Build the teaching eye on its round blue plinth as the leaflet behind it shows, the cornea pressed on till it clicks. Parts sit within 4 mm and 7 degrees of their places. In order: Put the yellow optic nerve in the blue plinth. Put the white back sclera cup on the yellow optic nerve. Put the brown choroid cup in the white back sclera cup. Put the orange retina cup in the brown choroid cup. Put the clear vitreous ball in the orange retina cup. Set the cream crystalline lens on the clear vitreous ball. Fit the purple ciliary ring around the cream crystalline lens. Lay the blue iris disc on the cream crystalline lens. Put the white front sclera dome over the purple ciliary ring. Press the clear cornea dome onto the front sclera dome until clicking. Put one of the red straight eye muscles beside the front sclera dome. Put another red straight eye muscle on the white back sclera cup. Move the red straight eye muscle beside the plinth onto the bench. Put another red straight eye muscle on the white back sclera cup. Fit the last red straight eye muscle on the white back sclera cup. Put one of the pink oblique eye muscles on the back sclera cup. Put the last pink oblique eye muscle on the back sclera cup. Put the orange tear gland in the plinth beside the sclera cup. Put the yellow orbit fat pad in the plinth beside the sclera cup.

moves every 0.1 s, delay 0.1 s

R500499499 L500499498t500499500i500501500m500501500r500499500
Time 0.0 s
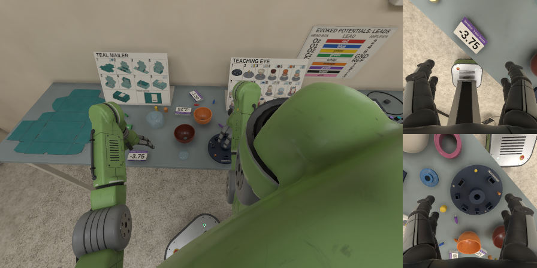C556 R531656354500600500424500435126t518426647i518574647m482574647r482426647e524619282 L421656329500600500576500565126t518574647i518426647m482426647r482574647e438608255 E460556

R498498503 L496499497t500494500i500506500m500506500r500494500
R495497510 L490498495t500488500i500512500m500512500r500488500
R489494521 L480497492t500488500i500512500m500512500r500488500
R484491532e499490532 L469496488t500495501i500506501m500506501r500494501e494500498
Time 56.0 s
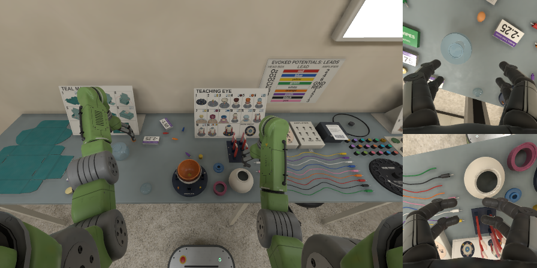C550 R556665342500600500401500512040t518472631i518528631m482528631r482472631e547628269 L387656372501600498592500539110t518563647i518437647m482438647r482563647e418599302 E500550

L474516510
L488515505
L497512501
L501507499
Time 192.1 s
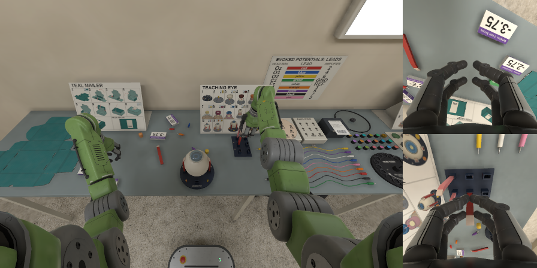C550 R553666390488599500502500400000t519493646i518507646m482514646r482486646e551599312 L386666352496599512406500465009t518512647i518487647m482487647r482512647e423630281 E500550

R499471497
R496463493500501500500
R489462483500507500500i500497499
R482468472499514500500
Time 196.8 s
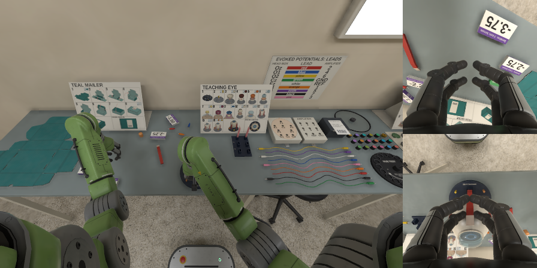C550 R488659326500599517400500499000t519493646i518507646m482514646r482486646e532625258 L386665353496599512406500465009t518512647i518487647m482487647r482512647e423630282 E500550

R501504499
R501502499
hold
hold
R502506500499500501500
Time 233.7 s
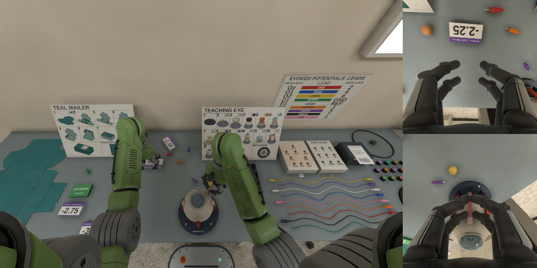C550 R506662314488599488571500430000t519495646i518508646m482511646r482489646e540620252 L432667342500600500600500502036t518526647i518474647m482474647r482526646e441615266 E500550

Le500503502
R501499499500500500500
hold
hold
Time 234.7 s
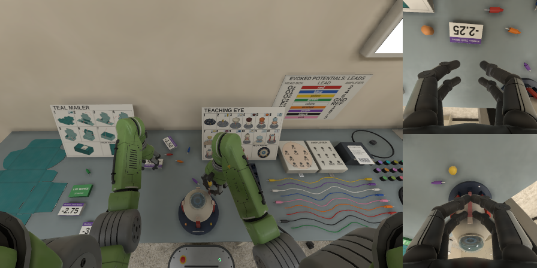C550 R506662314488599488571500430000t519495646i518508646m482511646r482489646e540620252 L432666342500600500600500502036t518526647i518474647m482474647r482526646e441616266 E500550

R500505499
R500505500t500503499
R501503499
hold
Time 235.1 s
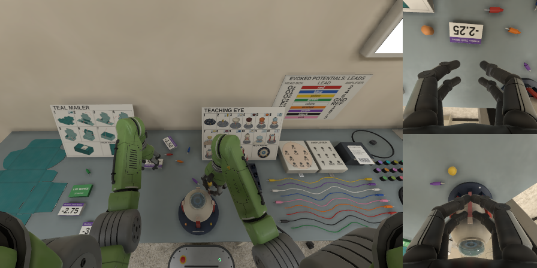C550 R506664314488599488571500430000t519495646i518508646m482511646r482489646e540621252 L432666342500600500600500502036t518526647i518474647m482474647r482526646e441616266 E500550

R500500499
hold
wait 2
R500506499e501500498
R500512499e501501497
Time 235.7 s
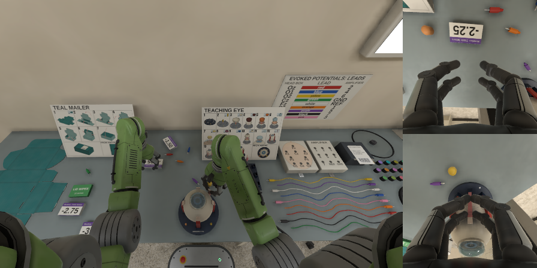C550 R505664314488599488571500430000t519495646i518508646m482511646r482489646e540621252 L432666342500600500600500502036t518526647i518474647m482474647r482526646e441616266 E500550

R500510498
R501505498t500502499
R501501499501500500500t500498499i500500499m500497499r500503499
Rt500491500i500506500m500502500r500498500
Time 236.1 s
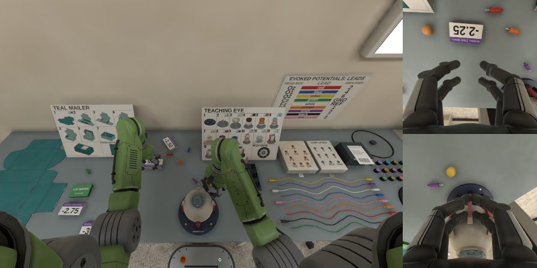C550 R505668314488599488571500430000t519495646i518508646m482511646r482489646e540622251 L432667342500600500600500502036t518526647i518474647m482474647r482526646e441616266 E500550

Rt500487500i500510500m500505500r500495500
Ri500509501m500506500r500494500
hold
Rm500502500r500498500
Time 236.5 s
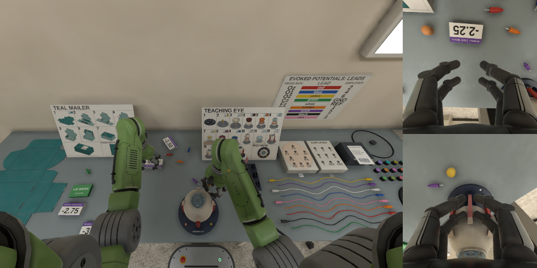C550 R505668314488599488571500430016t519484646i518516646m482515646r482485646e540623251 L432667342500600500600500502036t518526647i518474647m482474647r482526646e441616266 E500550

hold
hold
R500492499t500501500i500499500
R500483499
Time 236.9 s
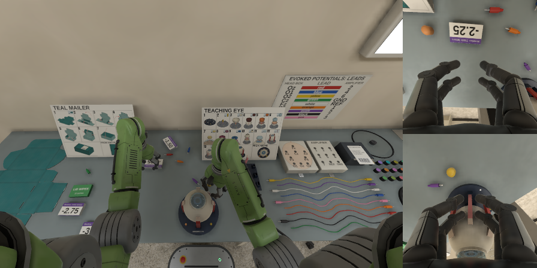C550 R505668314488599488571500430020t519482646i518518646m482517646r482483646e540622251 L432667342500600500600500502036t518526647i518474647m482474647r482526646e441616266 E500550

R502475501
R505471503500501500500
R513474512500505499500e498486511
R523481522500511499500
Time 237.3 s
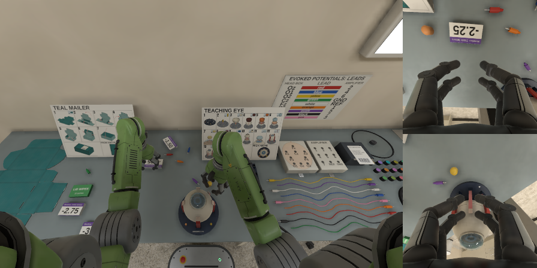C550 R507657316488599489570500429018t519483646i518517646m482517646r482483646e540616254 L432667342500600500600500502036t518526647i518474647m482474647r482526646e441616267 E500550

R533489532500516499500
R540495537500520499500
R543497539501521499500
R545498538502521498500
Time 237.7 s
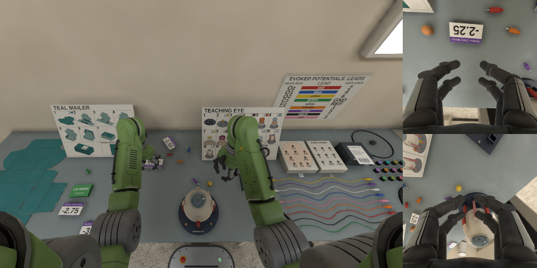C550 R522653330487599491550499413018t519483646i518517646m482517646r482483646e541613264 L432667342500600500600500502036t518526647i518474647m482474647r482526646e441616266 E500550

R547498536502522498500
R549497533501522498500e513497528
R547498529501522498500e514492524
R543501525501520498500e513491519 Le500500501
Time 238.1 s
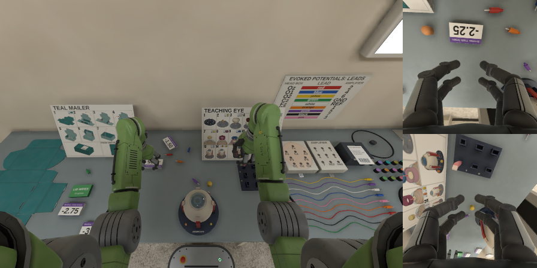C550 R542653346487599496520499402018t519483646i518517646m482517646r482483646e546612275 L432667342500600500600500502036t518526647i518474647m482474647r482526646e441616266 E500550

R534507519501514498500e511498514
R523512513502508499500e508504509
R512513506e504507504
R504511501e501508502 Le500500502
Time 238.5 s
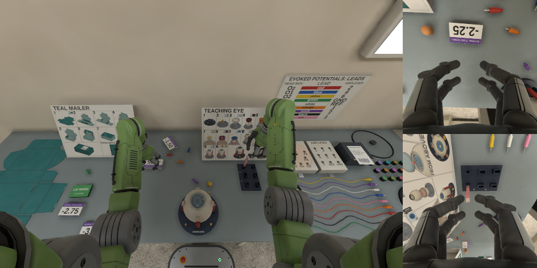C550 R555656354487599499502499400018t519483646i518517646m482517646r482483646e550611280 L431667342499600500600501502036t518526647i518474647m482474647r482526646e441616266 E500550

R501507500
R500503499
hold
hold
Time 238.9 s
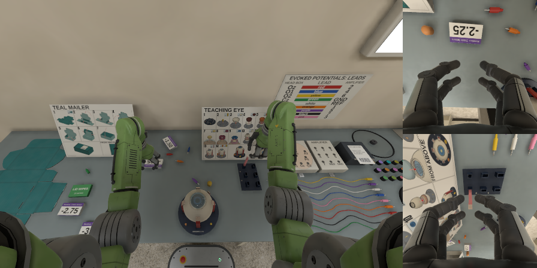C550 R556658354488599500501500400018t519483646i518517646m482517646r482483646e550613280 L432666342499600500600501502036t518526647i518474647m482474647r482526646e441615266 E500550

hold
R499504499
R499509499
R499515499
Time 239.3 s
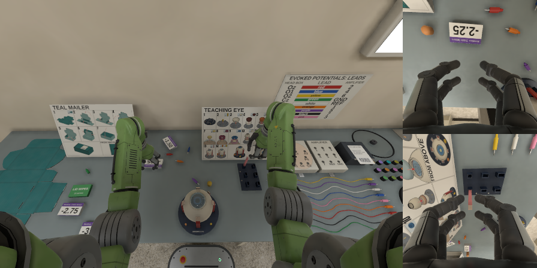C550 R555659354488599500501500400018t519483646i518517646m482517646r482483646e550613280 L432666342499600500600501502036t518526647i518474647m482474647r482526646e441615266 E500550

R499520499
R499518499
R500513499
R500508498500500500500
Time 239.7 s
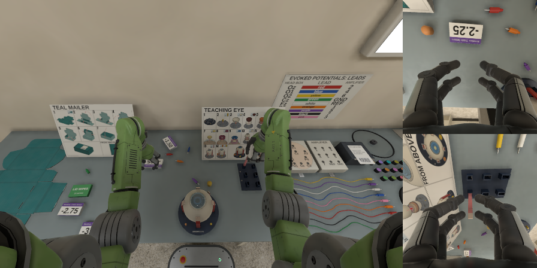C550 R555668354488599500502500400018t519483646i518517646m482517646r482483646e549618279 L432666342499600500600501502036t518526647i518474647m482474647r482526646e441615266 E500550

R500504498
R500501499
hold
hold
Rt500502500i500498500m500498500r500502500
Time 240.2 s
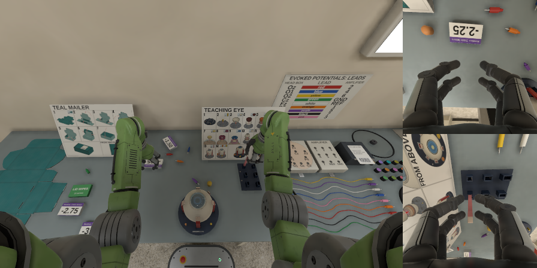C550 R555669354488599500502500400017t519483646i518517646m482517646r482483646e549618279 L432666342499600500600501502036t518526647i518474647m482474647r482526646e441615266 E500550

Rt500504500i500495500m500496500r500504500
Rm500496500r500504500
Rt500504500i500495500m500496500r500504500
Rt500504500i500495500m500496500r500505500
Ri500495500m500496500
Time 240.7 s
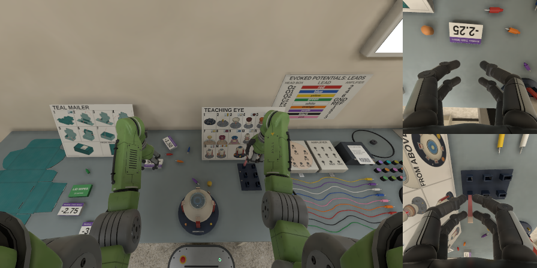C550 R555669354488599500502500400007t519488646i518511647m482512646r482488647e549618279 L432666342499600500600501502036t518526647i518474647m482474647r482526646e441615266 E500550

Rt500504500i500495500m500495500r500505500
Rt500504501i500495500m500501500r500499500
Ri500496500m500501500
Rt500504500
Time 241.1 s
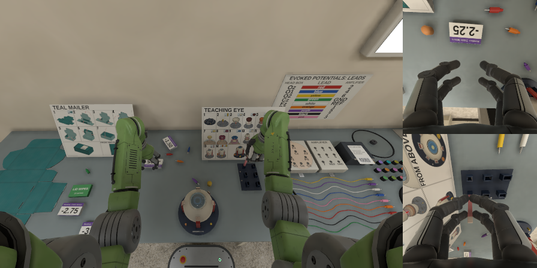C550 R555669354488599500502500400000t519492647i518507647m482512647r482488647e549618279 L432666342499600500600501502036t518526647i518474647m482474647r482526646e441616266 E500550

Rt500502498i500495498m500493498r500507498
Rt500506497i500489495m500487496r500514496
Rt500503498i500494497m500491498r500509498
hold
hold
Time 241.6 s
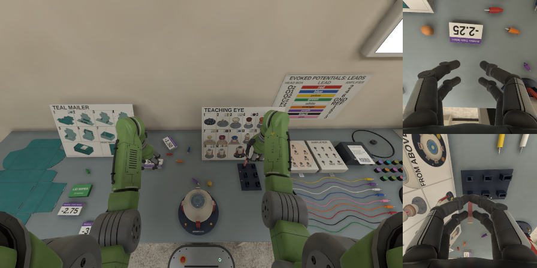C550 R555669354488599500502500400000t519493646i518505647m482511648r482489647e549618279 L432666342499600500600501502036t518526647i518474647m482474647r482526646e441616266 E500550

R500492499m500492497 L492499498
R500482499 L482499497500498500500
R497470498 L471499495500494500500
R493463496500498500500 L461500493500490500500
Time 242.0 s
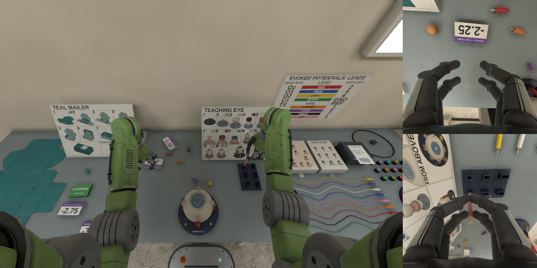C550 R555662354488599500501500400000t519493646i518505647m482511648r482489648e549615279 L424666341500600500600500506036t518526647i518474647m482474647r482526646e439615266 E500550

R482464493500490500500 L454500492500487500500
R471469490499480500500t500503499 L452499492500486500500
R464478488499471500500 L454499492500487500500
R460486487499465501500t500502499 L457500493500489501500
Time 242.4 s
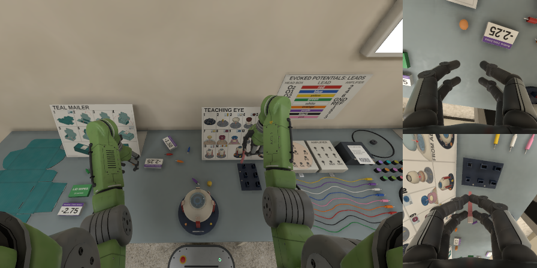C550 R544649350489599497528500404000t519493647i518505647m482511648r482489648e546606278 L404666338501600500597499526036t518526647i518474647m482474647r482526646e434615268 E500550

R458492486499463501500i500496498 L467500494500494501500
R458496485499463501500 L478499496500498501500
R457499484499463501500 L490499497
R456500484499464501500 L498499499
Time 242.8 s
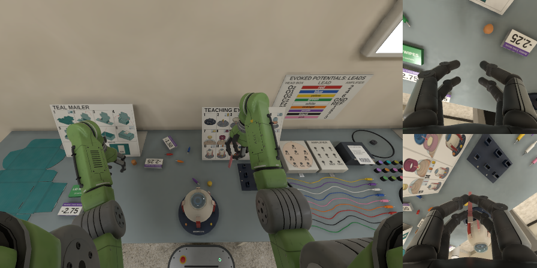C550 R526647344492599490575499434000t519492647i518505646m482511648r482489648e540602275 L394666337500600500595500531036t518526647i518474647m482474647r482526646e430614269 E500550

R456501484499464501500
R456503484499464501500 L501499499
R456504484499464501500
R456504484499464501500
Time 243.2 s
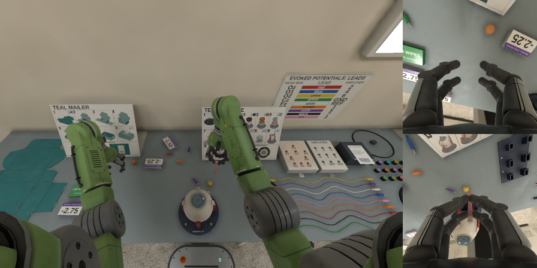C550 R506648337499599486599499483000t519492646i518505646m482511648r482489648e532601275 L394666337500600500595500531036t518526647i518474647m482474647r482526646e430614269 E500550

R457504483499464501500
R457504481500464501500
R459505480500464501500
R461506478499465501500
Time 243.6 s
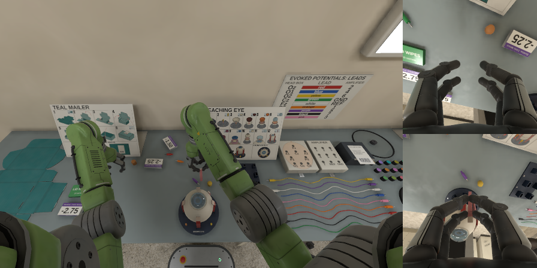C550 R487651330507599486593499538000t519492646i518505646m482511648r482489648e524599274 L394666337500600500595500531036t518526647i518474647m482474647r482526646e430614269 E500550

R464507475499468501500
R469510472500473500500
R481512473500483500500
R493513476500493501500
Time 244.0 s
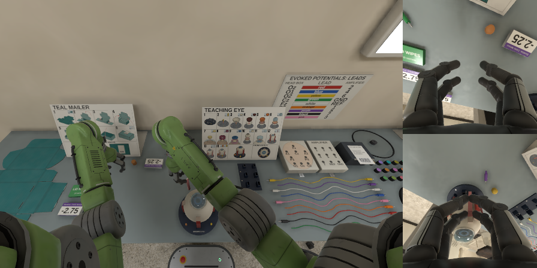C550 R474655319513599489571499571000t519492646i518505646m482511648r482489648e519600269 L394666337500600500595500531036t518526647i518474647m482474647r482526646e431614269 E500550

R502511482
R506508489
R505504494
hold
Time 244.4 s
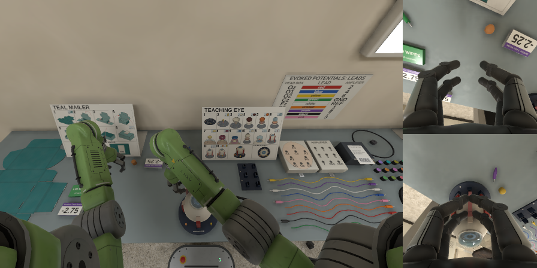C550 R475659314512599489570500572000t519492646i518505646m482511648r482489648e521603266 L394666337500600500595500531036t518526647i518474647m482474647r482526646e430614270 E500550

R501501499
hold
hold
hold
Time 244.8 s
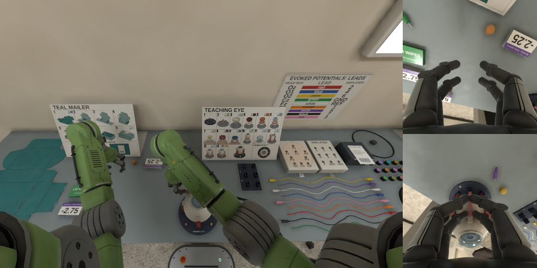C550 R475659314512599489570500572000t519492646i518505646m482511648r482489648e522603265 L394666337500600500595500531036t518526647i518474647m482474647r482526646e431614269 E500550

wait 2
R502499499t500502498i500497498
L501499499
hold
Rt500502499
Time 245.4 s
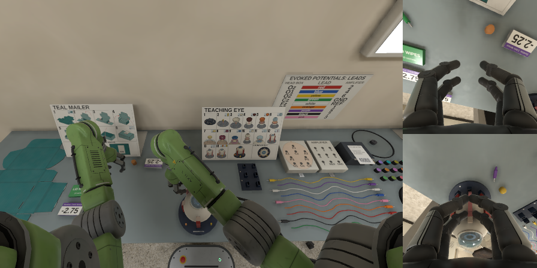C550 R475659314512599489570500571000t519492646i518505646m482511648r482489648e522603265 L394666337500600500595500531036t518526647i518474647m482474647r482526646e430614269 E500550

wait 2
R501503498
R500506498
R500505498
hold
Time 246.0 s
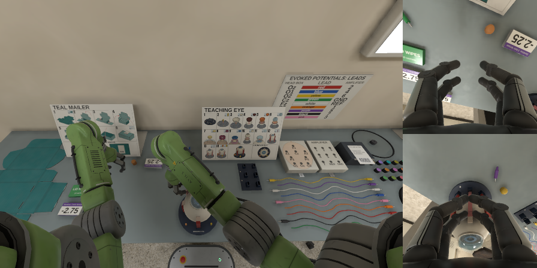C550 R475661313512599489570500571000t519492646i518505646m482511648r482489648e522605265 L394666337500600500595500531036t518526647i518474647m482474647r482526646e430614269 E500550

hold
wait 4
R501501499
R501503499
R501505499i500496499
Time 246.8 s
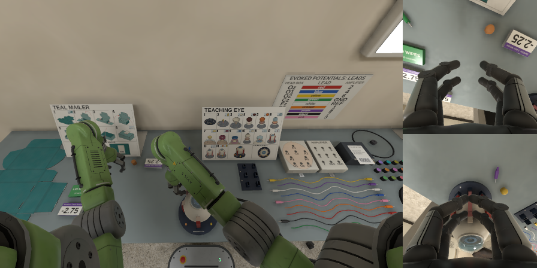C550 R475661313512599489570500571000t519492646i518505646m482511648r482489648e522605265 L394666337500600500595500531036t518526647i518474647m482474647r482526646e430614269 E500550

R501506499
hold
hold
hold
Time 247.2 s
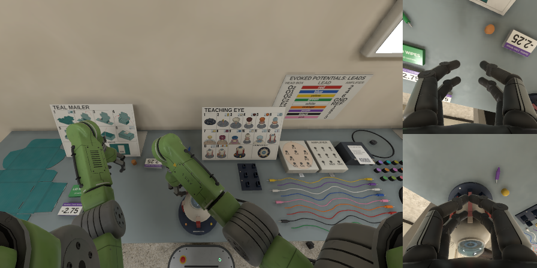C550 R475663313512599489570500571000t519492646i518505646m482511648r482489648e522606265 L394666337500600500595500531036t518526647i518474647m482474647r482526646e430614269 E500550

R501500499
R502503499
R502506498500500501500
R502508498
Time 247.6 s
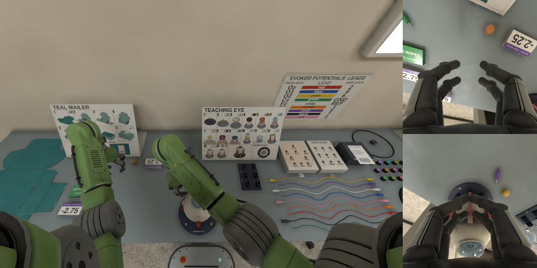C550 R475664313512599489570500571000t519492646i518505646m482511648r482489648e522606265 L394666337500600500595500531036t518526647i518474647m482474647r482526646e430614269 E500550

R501508499
R501505499
R501502499i500497498
Rt500499500i500501499m500496498r500504498
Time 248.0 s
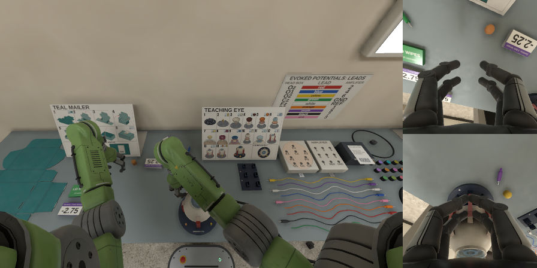C550 R475668313511599489570500571000t519492646i518505646m482511648r482489648e522609265 L394666337500600500595500531036t518526647i518474647m482474647r482526646e430614269 E500550

Rt500493500i500508500m500501498r500498498
Rt500490501i500513501m500505499r500494499
Rm500506499r500494499
Rr500495500
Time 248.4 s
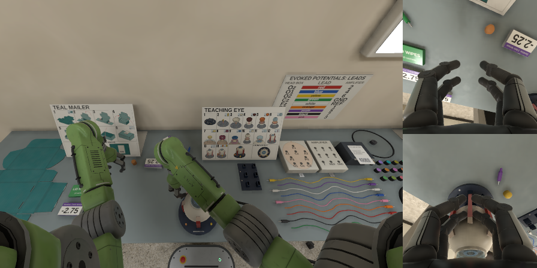C550 R475668313511599489570500571016t519483646i518515647m482515646r482485646e522609265 L394666337500600500595500531036t518526647i518474647m482474647r482526646e430614269 E500550

Ri500503500r500498500
Rm500501500
hold
Rt500501500i500499500
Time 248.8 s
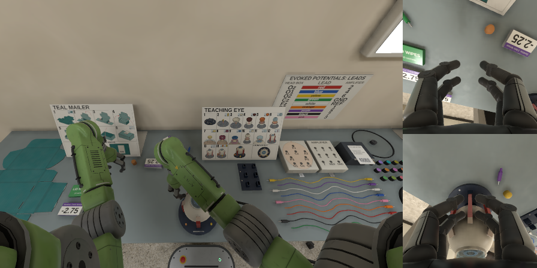C550 R475668313511599489570500571020t519482647i518518647m482517646r482483646e522609265 L394666337500600500595500531036t518526647i518474647m482474647r482526646e430614269 E500550

hold
hold
R501493499 L502500505500497500500
R501486499e500500501 L503502511500492500500e498499506
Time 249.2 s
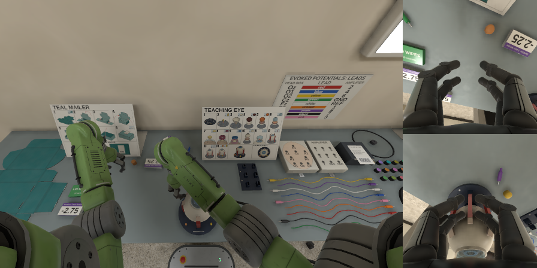C550 R475666313511599489570500571018t519483647i518517647m482517646r482483646e522608265 L394666338500600500594500533036t518526647i518474647m482474647r482526646e430614270 E500550

R501476501500501500500e498498502 L503503513499483499500e496502514
R501469502500502500500 L503503513499473499500
R501469505500506500500 L502503514499466499500
R502473507500509500500 L502504514499462499500
